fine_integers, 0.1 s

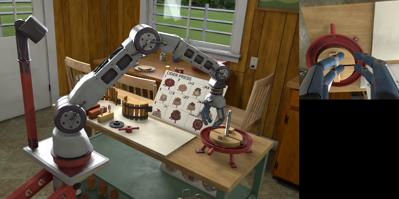R 829 -367 156, -1 0 -100, 3 100 0, 22, tips 18 -19 145, 18 19 145, -18 20 145, -18 -21 146. Base. Camera -367 -949 759, 72 59 -36, 64 -77 4
82941,-36655,15589,-443,-31312,7,2227,1842,-1899,14545,1842,1928,14532,-1842,2021,14521,-1842,-2090,14552,0,0,0

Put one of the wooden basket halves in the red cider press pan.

83049,-29749,15889,-1400,-31309,-129,2804,1842,-2275,14642,1842,2189,14718,-1842,2172,14608,-1842,-2215,14604,0,-2,-1
